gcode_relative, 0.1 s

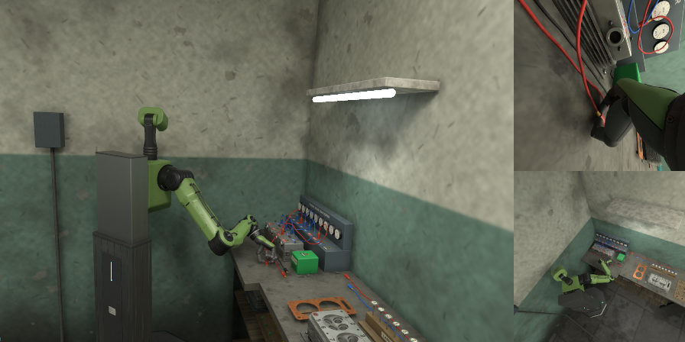R 324 -505 801, -46 -27 -85, 54 -84 -2, 2, tips 18 33 107, 19 57 108, 7 44 70, -10 40 62. Base. Camera -1030 -1221 1513, 85 50 -16, 51 -86 5

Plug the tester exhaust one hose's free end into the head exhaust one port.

G91 G1 X0.0 Y0.0 Z0.0 A0.0 B0.0 C0.0 S0.0
M100 (middle) 0.0 0.0 -1.0
M100 (ring) 0.0 0.0 -1.5
